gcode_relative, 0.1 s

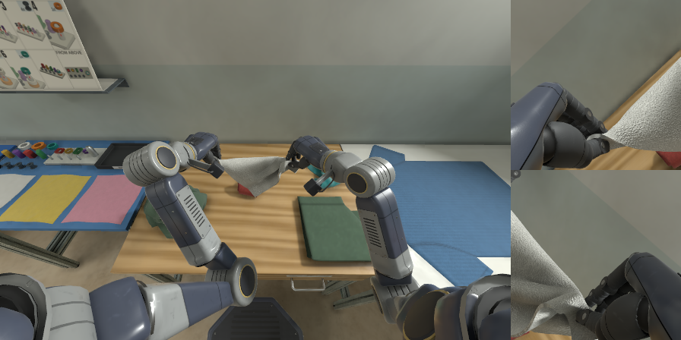R 506 -113 442, 43 24 -87, 76 43 49, 0, tips 23 36 124, 21 56 127, 5 45 124, -13 46 122, -28 49 110. L 497 120 454, 33 -9 -94, -90 26 -34, 0, tips 16 -40 125, 22 -51 126, 3 -48 126, -13 -47 122, -28 -49 109. Base. Head 0 49. Camera 111 -1 846, 66 0 -75, 0 -100 0

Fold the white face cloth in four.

G4 P0
